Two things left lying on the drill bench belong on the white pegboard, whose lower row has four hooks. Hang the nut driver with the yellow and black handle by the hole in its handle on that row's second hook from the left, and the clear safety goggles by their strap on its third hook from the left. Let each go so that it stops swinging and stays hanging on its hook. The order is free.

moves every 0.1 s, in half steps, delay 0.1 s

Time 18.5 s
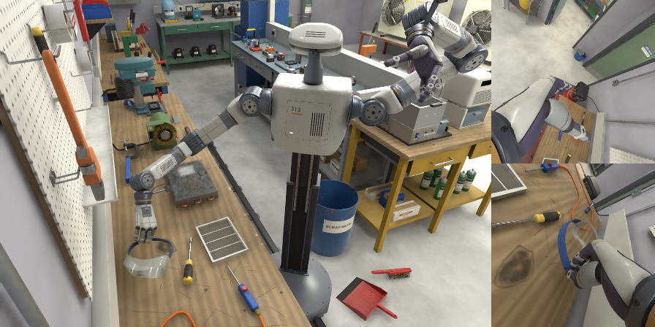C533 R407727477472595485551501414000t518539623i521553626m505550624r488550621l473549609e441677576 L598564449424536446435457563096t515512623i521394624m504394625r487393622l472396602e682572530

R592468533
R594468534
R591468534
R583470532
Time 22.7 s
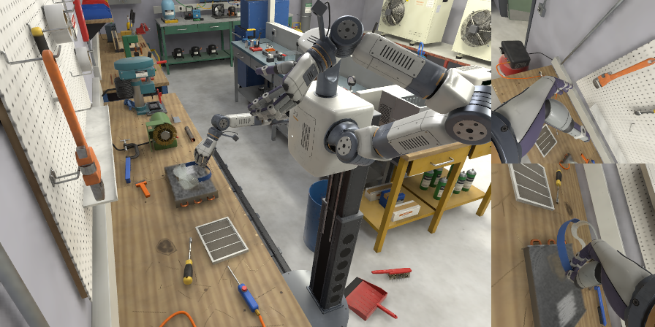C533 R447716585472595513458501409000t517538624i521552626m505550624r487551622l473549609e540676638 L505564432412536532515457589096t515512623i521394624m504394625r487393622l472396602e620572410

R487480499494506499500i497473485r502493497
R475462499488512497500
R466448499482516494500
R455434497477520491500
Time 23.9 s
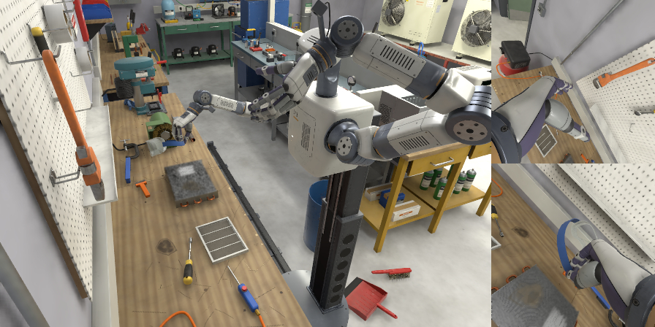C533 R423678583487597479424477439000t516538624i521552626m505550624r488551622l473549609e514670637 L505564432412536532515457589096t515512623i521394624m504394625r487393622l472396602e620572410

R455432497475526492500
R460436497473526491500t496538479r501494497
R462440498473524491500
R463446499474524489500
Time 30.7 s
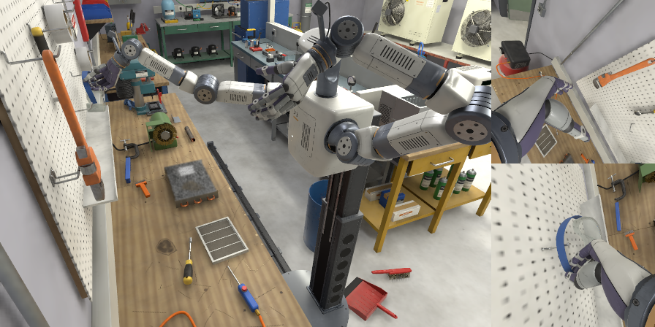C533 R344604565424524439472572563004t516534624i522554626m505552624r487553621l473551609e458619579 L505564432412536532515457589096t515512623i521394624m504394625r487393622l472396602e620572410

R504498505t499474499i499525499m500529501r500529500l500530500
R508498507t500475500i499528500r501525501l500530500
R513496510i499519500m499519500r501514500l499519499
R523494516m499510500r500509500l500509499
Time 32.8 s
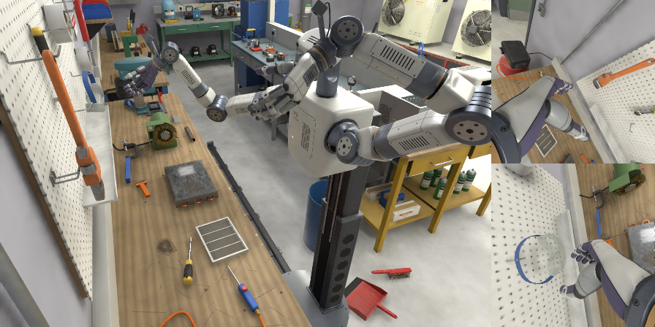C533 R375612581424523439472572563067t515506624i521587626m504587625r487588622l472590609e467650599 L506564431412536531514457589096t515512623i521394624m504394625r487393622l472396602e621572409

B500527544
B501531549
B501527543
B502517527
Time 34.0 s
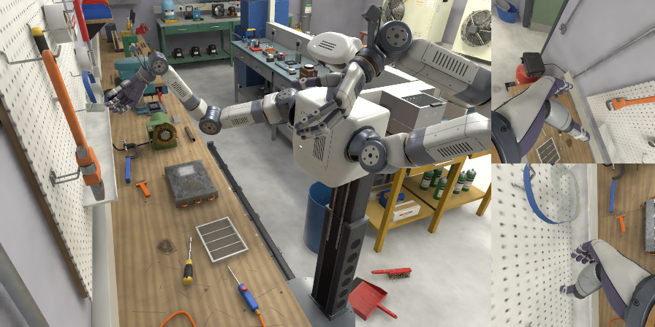C533 R375611535435524428462572558067t515506624i521587626m504587625r487588622l472590609e462650570 L527564407408536518500457590096t515512623i521394624m504394625r487393622l472396602e642572404

hold
hold
R507506495502498501500
R519514483506494501500
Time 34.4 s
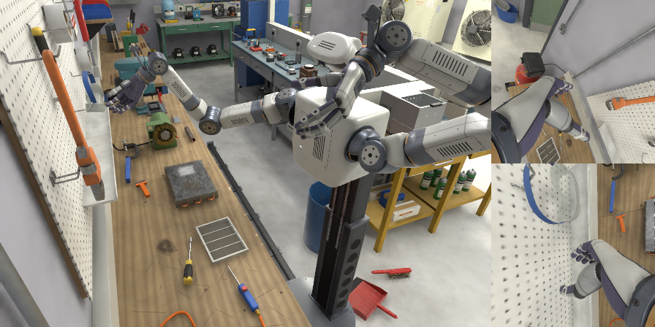C533 R374612537435523428462572558067t515506624i521587626m504587625r487588622l472590609e462650570 L526564409408536517500457590096t515512623i521394624m504394625r487393622l472396602e642572405

R531530474512488503500
R539544472517484503500
R551560467521478503500
R559566462524474502500
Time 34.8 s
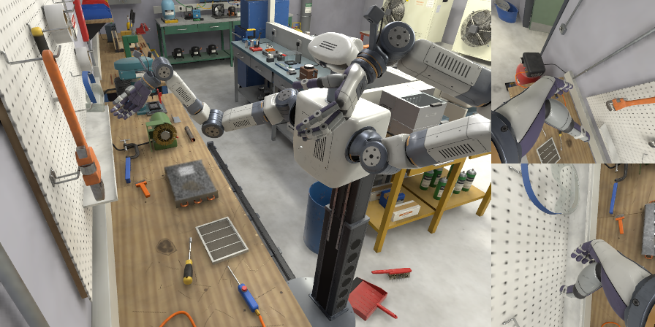C533 R382619531441529425456566561067t515506624i521587626m504587625r487588622l472590609e466658573 L526564408408536518500457590096t515512623i521394624m504394625r487393622l472396602e642572404

R563570456526474503500
R565570452526474503500
R565568452526474503500e532536528
R564570454526472503500
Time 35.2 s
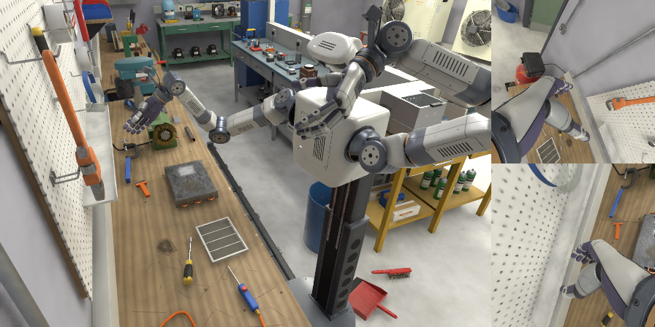C533 R395635522454542422442553562067t515506624i521587626m504587625r487588622l472590609e472667578 L526564408408536518500457590096t515512623i521394624m504394625r487393622l472396602e642572405

R561570455526472503500
R559570454526472503500
R557570450526474503500
R555570449526474503500
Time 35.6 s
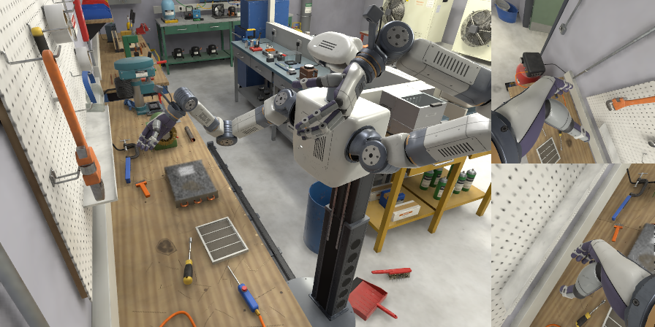C533 R409650512468556424429539559067t515506624i521587626m504587625r487588622l472590609e478673581 L526564408408536518500457590096t515512623i521394624m504394625r487393622l472396602e642572404

R552570447526472503500
R549570448526472503500
R547572447526474503500e506512497
R546570446526474503500e502510492
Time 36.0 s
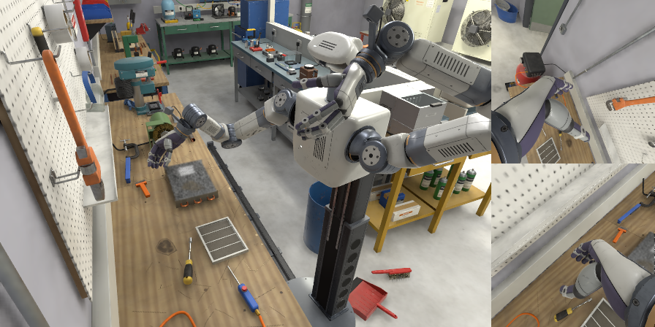C533 R420665501480569430417526550067t515506624i521587626m504587625r487588622l472590609e481676581 L526564408408536518500457590096t515512623i521394624m504394625r487393622l472396602e642572405

R542570444526474503500e502510485
R540570440526472503500
R537570440526474503500
R535570439526474503500
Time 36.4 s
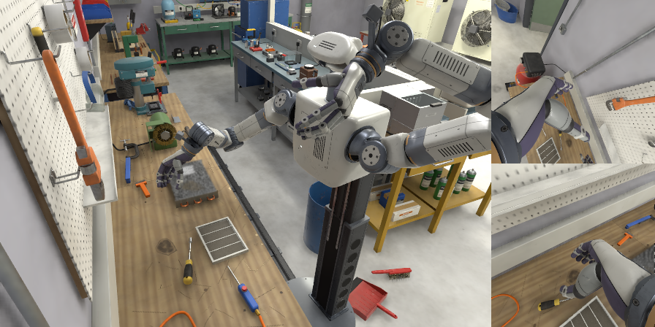C533 R430681490490581442408516537067t515506624i521587626m504587625r487588622l472590609e481679577 L526564408408536518500457590096t515512623i521394624m504394625r487393622l472396602e642572405

R534572437526472503500
R530572436526474503500
R529572438525474505500
R529570438525474505500
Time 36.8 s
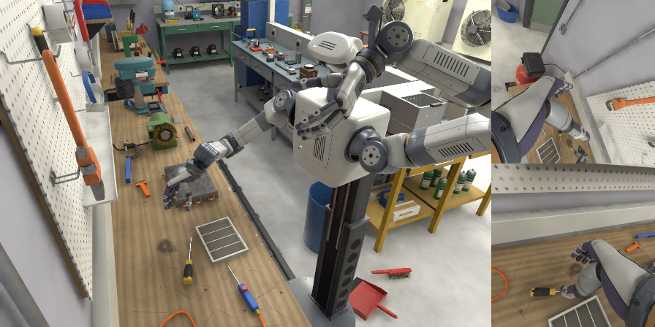C533 R437696477497590457402507521067t515506624i521587626m504587625r487588622l472590609e481682567 L526564408408536517500457590096t515512623i521394624m504394625r487393622l472396602e642572405

R530572436526474503500e493506448
R529572434526474503500
R526572439525474505500
R523576444521476503500
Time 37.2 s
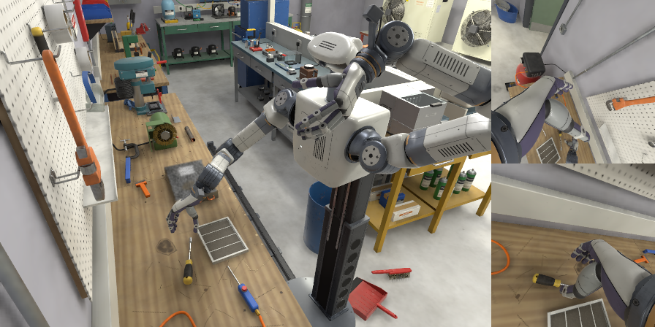C533 R443712464501597475400502502067t515506624i521587626m504587625r487588622l472590609e480684555 L526564408408536517500457590096t515512623i521394624m504394625r487393622l472396602e642572405

R514584455517482503500
R504588470511490502500
R494586483e514512480
R489576491502498501500
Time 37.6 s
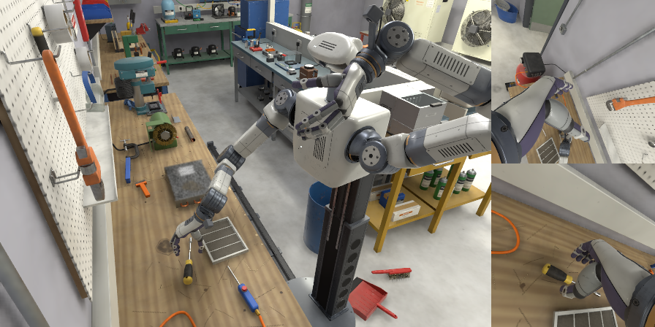C533 R445729456502599486400500491067t515506624i521587626m504587625r487588622l472590609e483687548 L526564408408536517500457590096t515512623i521394624m504394625r487393622l472396602e642572405

R490558497
R494536499
R497516501
hold
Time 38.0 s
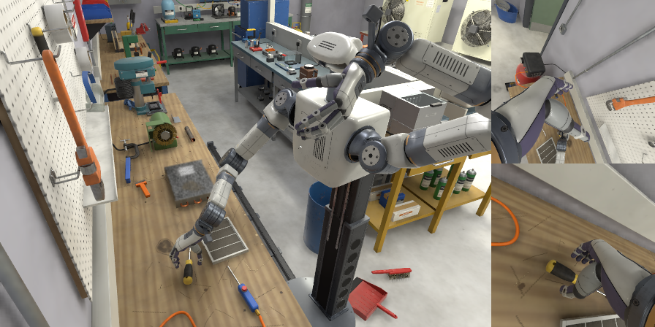C533 R444740455501599487400500490067t515506624i521587626m504587625r487588622l472590609e485688546 L526564408408536518500457590096t515512623i521394624m504394625r487393622l472396602e642572405

hold
R500498500
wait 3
R499498497
hold
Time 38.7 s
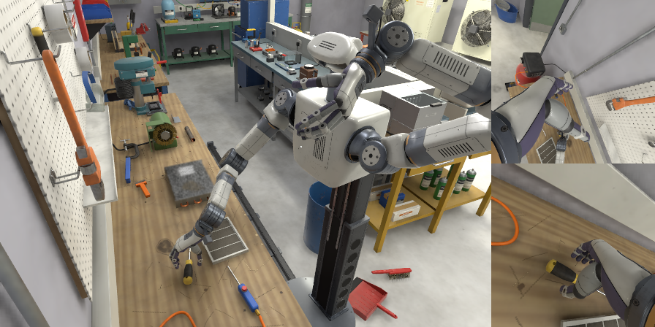C533 R444740455501599487400500491067t515506624i521587626m504587625r487588622l472590609e485688546 L526564408408536518500457590096t515512623i521394624m504394625r487393622l472396602e642572404

hold
hold
R499506502t500506500i500496500m500495500r500495500l500495500
R499512502
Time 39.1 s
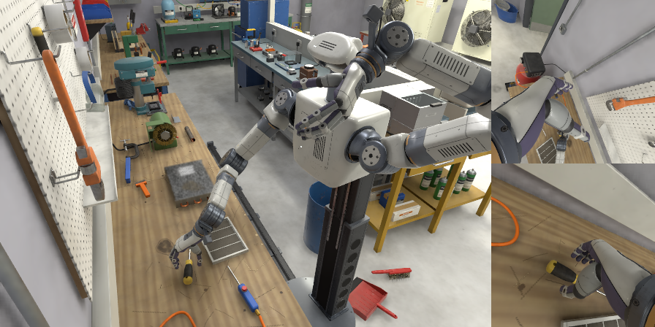C533 R443740455501599487400500491065t515507624i521587626m504586625r487587622l472588609e485688546 L526564408408536518500457590096t515512623i521394624m504394625r487393622l472396602e642572405

R500524504498500499500i500496500m500495500l500496500
R498532503t500505500i500496500m500495500r500495500l500496500
R497538505i500496500m500495500r500495500l500495500
R499536502t499504500i500495500m500495500r500495500l500495500
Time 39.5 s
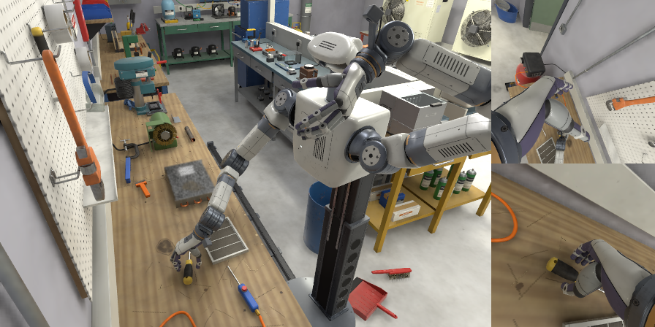C533 R443746456502599486400501491052t516513624i521581626m504579625r487581622l472582609e487689546 L526564408408536518500457590096t515512623i521394624m504394625r487393622l472396602e642572405

R502528501t499504500i500495500m500495500r500495500l500495500
R501518498t500504500i500495500m500495500r500494500l500495500
Rt500504500i500494500m500495500r500494500l500495500
Rt500504500i500494500m500495500r500494500l500495500
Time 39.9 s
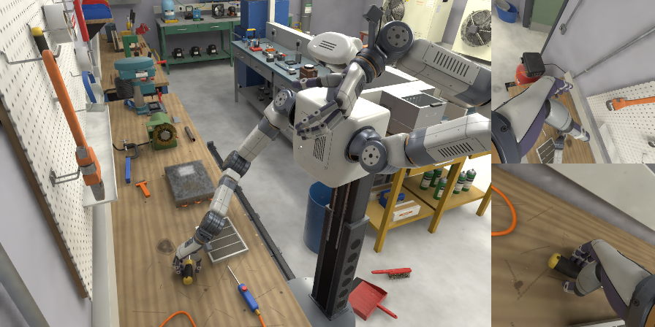C533 R443751456502599486400500490042t515518624i521575626m504573625r487574622l472575609e488690546 L526564408408536518500457590096t515512623i521394624m504394625r487393622l472396602e642572405

Rt500504500i500494500m500495500r500494500l500495500
Rt500504500i500494500m500495500r500494500l500495500
Rt500504500i500494500m500495500r500494500l500495500
Rt500504500i500494500m500495500r500494500l500495500
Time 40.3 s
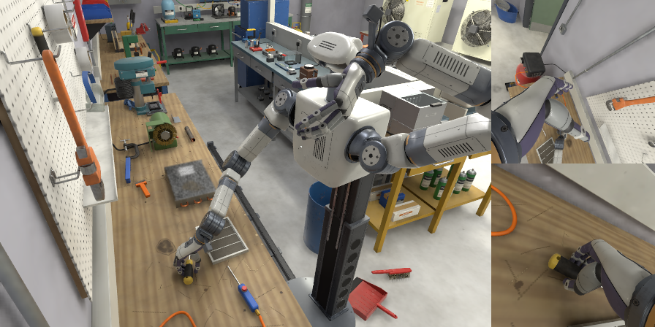C533 R443751456502599486400500491031t515522624i521568626m504567625r487567622l472569609e488690546 L526564408408536518500457590096t515512623i521394624m504394625r487393622l472396602e642572405

Rt500501500i500498500m500495500r500494500l500495500
Ri500498500m500499500r500495500l500494500
Rt501518496i500490497m500496498r500497499
Rt504536487i499481493m500493496r501495498
